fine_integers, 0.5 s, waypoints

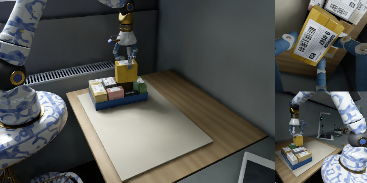R 549 18 211, 0 -1 -100, 37 93 -1, 59, tips 0 -53 147, 26 15 146, -25 15 145. Base. Camera 6 -757 636, 53 66 -53, 79 -61 2
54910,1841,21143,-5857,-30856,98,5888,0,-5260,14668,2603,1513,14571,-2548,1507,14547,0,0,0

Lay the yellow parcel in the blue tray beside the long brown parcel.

55905,4505,21240,-4317,-31134,-36,4393,0,-3796,14534,2138,566,14280,-2348,607,14347,-14,4,0
